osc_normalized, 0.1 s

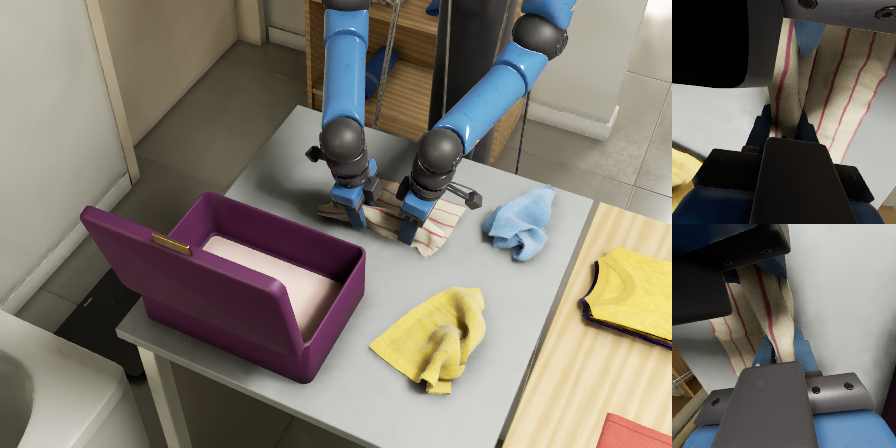R 454 27 30, -21 9 -97, 98 5 -20, 29. L 435 120 17, 1 -17 -98, -100 -5 0, 35. Base. Camera 1448 541 1225, -58 -34 -74, -50 87 0

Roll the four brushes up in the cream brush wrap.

[0.000, 0.000, 0.000, 0.000, 0.000, 0.000, 0.39, 0.007, 0.000, 0.004, 0.000, 0.000, 0.000, 0.27, 0.000, 0.000, 0.000]
